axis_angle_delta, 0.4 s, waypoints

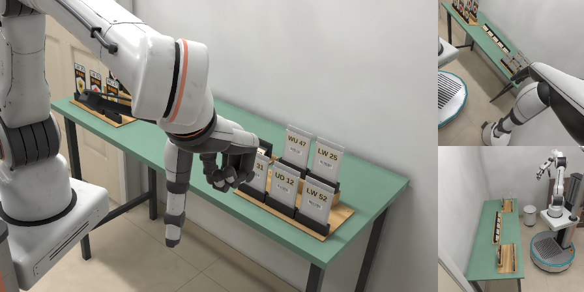R -51 -453 330, 0 0 -100, 100 0 0, 136, tips 21 -16 175, 33 148 177, 9 149 178, -14 56 100, -30 55 88. Base. Camera -580 -690 770, 81 32 -50, 39 -92 5

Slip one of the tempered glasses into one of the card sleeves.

position: 3.7 1.6 0.0; rotation: -0.35 0.88 0.31 0.1; gripper: 10.9; thumb: 0.0 1.9 0.1; index: 0.1 -1.9 0.1; middle: 0.0 -1.7 0.0; ring: 0.0 0.1 -0.6; little: 0.0 0.0 -0.3
base: 0.0 0.0 0.0
